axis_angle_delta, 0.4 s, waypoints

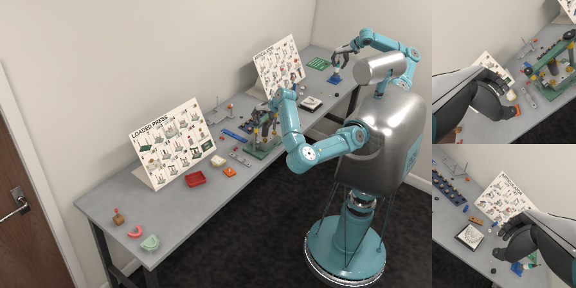R 427 -353 297, 0 0 -100, 100 0 0, 28, tips 15 25 124, 23 69 125, 7 68 126. L 431 351 297, 0 0 -100, -100 1 0, 38, tips 16 -20 124, 24 -73 125, 6 -73 125. Base. Camera -358 1575 1388, 50 -57 -64, -75 -66 0

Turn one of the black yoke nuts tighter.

done
